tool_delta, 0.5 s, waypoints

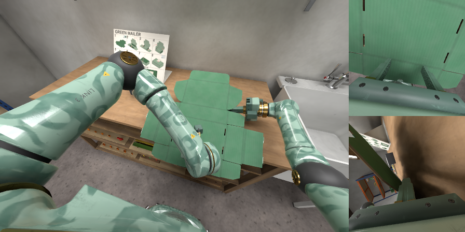R 279 433 405, -87 36 34, 34 93 -13, 0. L 95 476 197, 14 89 44, 96 0 -29, 80. Base. Head 17 50. Camera 1295, 0 77 64, 100 0 0

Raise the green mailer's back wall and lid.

R500501500500500500500 L597499522500520500500 B500500500
